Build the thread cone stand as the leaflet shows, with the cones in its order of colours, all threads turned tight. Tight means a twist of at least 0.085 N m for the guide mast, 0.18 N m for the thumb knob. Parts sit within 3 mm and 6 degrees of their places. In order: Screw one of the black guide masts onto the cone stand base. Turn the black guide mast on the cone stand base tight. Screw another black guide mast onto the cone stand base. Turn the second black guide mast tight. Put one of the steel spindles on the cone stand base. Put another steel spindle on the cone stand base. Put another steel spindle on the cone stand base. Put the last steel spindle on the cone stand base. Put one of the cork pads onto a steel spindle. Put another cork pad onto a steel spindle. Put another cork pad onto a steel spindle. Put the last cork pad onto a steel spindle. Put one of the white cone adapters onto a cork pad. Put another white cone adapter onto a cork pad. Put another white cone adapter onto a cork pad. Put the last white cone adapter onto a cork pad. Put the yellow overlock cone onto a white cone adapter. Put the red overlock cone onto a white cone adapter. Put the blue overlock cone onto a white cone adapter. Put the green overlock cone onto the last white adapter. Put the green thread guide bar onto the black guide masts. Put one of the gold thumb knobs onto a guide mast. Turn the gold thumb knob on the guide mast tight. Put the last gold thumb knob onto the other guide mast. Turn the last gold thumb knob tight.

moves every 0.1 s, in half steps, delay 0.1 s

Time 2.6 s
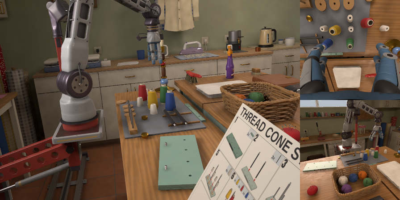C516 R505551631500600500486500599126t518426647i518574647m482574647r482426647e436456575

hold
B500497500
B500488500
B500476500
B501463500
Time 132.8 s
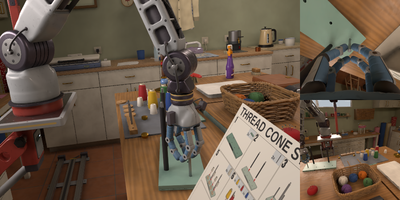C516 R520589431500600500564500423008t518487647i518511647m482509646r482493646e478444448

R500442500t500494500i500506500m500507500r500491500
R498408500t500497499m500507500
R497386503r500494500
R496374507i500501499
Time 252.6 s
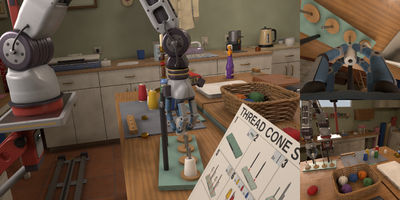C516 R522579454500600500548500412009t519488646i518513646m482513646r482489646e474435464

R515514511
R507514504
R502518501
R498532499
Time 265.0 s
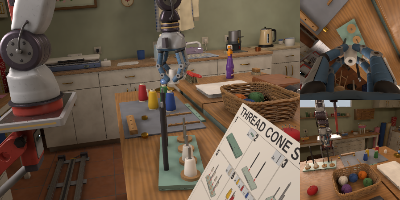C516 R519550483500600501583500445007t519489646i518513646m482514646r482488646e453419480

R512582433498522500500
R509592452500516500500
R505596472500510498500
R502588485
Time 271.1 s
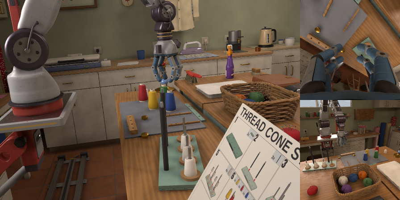C516 R514559539500600499575499434035t519475646i518526646m482526646r482474647e457426506

R478534625
R480532610
R486520576
R492512541
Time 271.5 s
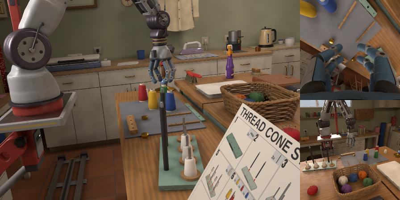C516 R510564557500600499575499434035t519475646i518526646m482526646r482474647e459432519

R498504515
hold
hold
hold
hold
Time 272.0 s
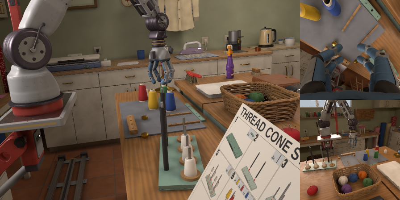C516 R510565559500600500575500434035t519475646i518526646m482526646r482474647e459432520

B500501500
B500508500
B500521500
B499537499
B499550499
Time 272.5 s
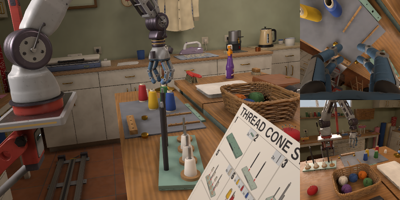C516 R509565564500600500575500434035t519475646i518526646m482526646r482474647e457432527

B499559498
B499563498
B499564498
B499560499
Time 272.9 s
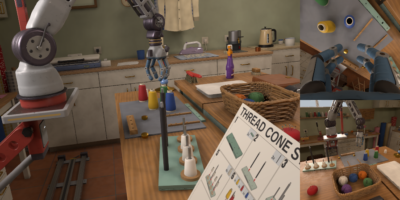C516 R506565587500600500575500433035t519475646i518526646m482526646r482474647e454432551

B499552499
B499539499
B499525499
R499498498
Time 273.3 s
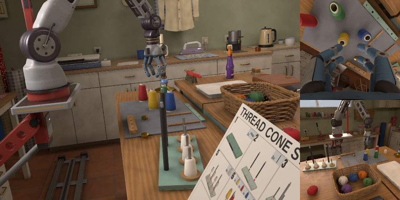C516 R503565606500600500574500433035t519475646i518526646m482526646r482474647e451432568

hold
hold
hold
hold
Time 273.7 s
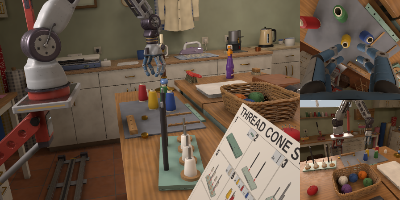C516 R503564606500600500574500433035t519475646i518526646m482526646r482474647e451432568

hold
R500494500
R500488506
R493484529500504500500
R488486557500506500500
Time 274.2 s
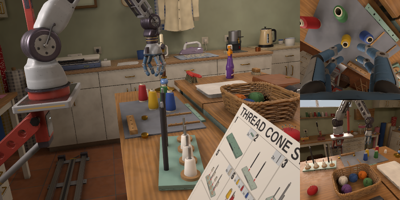C516 R503563607500600500574500433035t519475646i518526646m482526646r482474647e450432569

R482494589500510500500
R479508611500512500500
R475520620500514500500
R475528618500514500500
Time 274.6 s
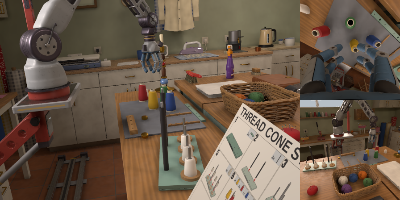C516 R499563626500600500569500428035t519475646i518526646m482526646r482474647e449437580

R476538616502514499500
R478548613502512499500
R477554611502512499500
R477558611502514499500
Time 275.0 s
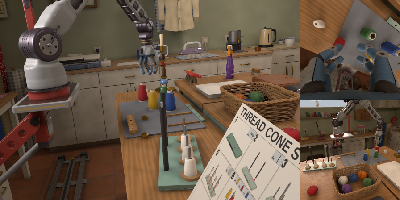C516 R494572652500600500561499421035t519475646i518526646m482526646r482474647e449450594

R479562609502514499500
R478566607502514499500
R479566601501512502500
R480564592502510499500
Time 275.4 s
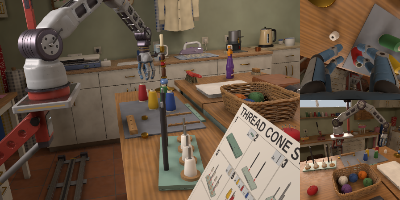C516 R490584671500600500554500416035t519475646i518526646m482526646r482474647e448468608

R487556568502508499500
R491546544502506499500
R499530519
R498516507
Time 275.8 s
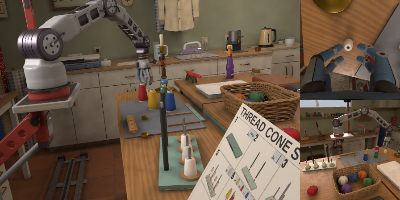C516 R487594683500600500550500413035t519475646i518526646m482526646r482474647e447481615

hold
hold
hold
hold
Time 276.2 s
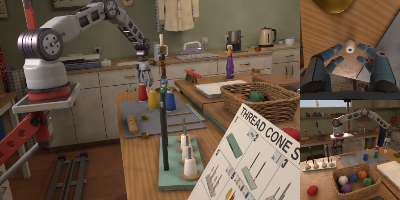C516 R487595683500600500550500413035t519475646i518526646m482526646r482474647e447481615

hold
R502500499
R501500498
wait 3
R500504500
R498514499
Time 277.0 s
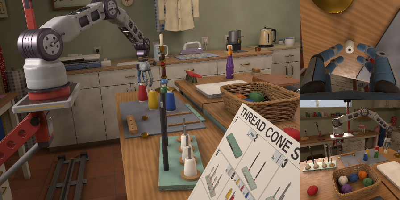C516 R487596683500600500550500413035t519475646i518526646m482526646r482474647e447481615

R498534499
R497554497
R498560499
R498552499
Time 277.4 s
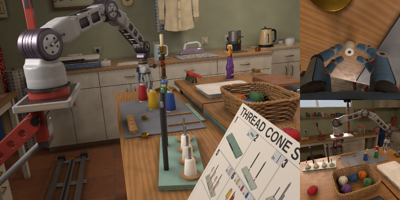C516 R487603683500600500550500413035t519475646i518526646m482526646r482474647e448486616

R500534500
R500518500
hold
R500502500
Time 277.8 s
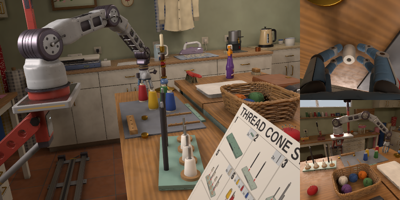C516 R487609683500600500550500413035t519475646i518526646m482526646r482474647e449490617

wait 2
Rt500503500i500497500m500497500r500504500
Rt500504500i500496500m500495500r500505500
Rt500504500i500496500r500505500
Rt500504500i500496500m500495500r500505500
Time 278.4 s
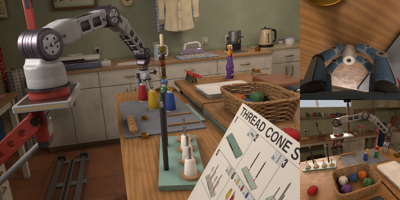C516 R487609683500600500550500413028t519478646i518522646m482522646r482478647e449490617

Rt500504500i500496500m500495500r500505500
Rt500504500i500496500m500495500r500505500
Rt500504500i500496500m500495500r500505500
Rt500504500i500496500m500495500r500505500
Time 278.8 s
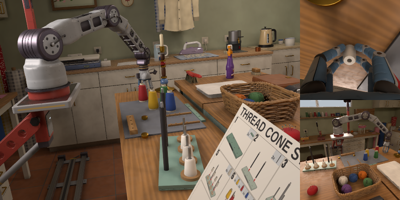C516 R487609683500600500550500413019t519483646i518518646m482516647r482484647e449490617

Rt500504500i500496500m500495500r500505500
Rt500499501i500496501m500500499r500502500
Rt500501500i500499500m500497499r500503499
Rt500505498i500494498m500492497r500508497
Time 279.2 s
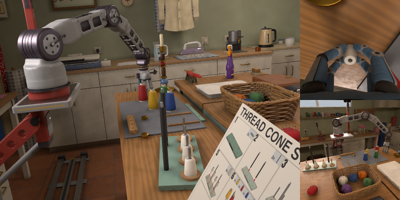C516 R487609683500600500550500413015t519484647i518515647m482515647r482486647e449490617

Rt500509496i500490495m500487495r500512494
Rt500509496i500488495m500486495r500514494
R500498500
R500494500
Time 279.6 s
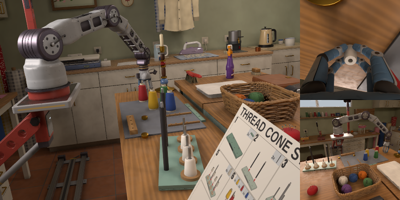C516 R487609683500600500550500413010t519488645i518514646m482511646r482488646e449490617

R500476500
R500454500
R501426498
R501402489
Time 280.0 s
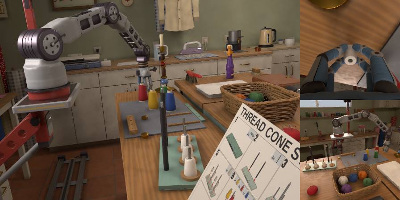C516 R487601683500600500550500413010t519488645i518514646m482511646r482488646e448484615

R504392474
R507400457
R513422432
R518440409498502501500
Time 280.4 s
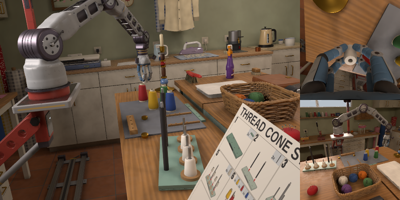C516 R488581674500600501550500413010t519488645i518514646m482511646r482488646e447465608

R520458387
R523470374
R523476366
R524478363
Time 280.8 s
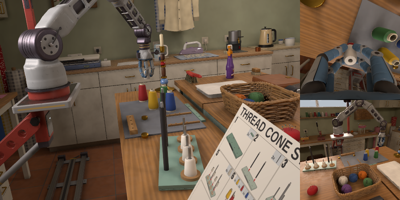C516 R493574647500600500549500413010t519488645i518514646m482511646r482488646e449449594

R524478363
R525478365498502501500
R524478363
R524480363
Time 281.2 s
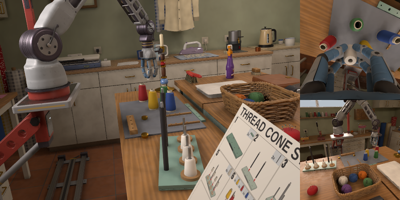C516 R498570623500600500548500412010t519488645i518514646m482511646r482488646e451438578

R524482363
R525484365500502500500
R526488363
R524494363
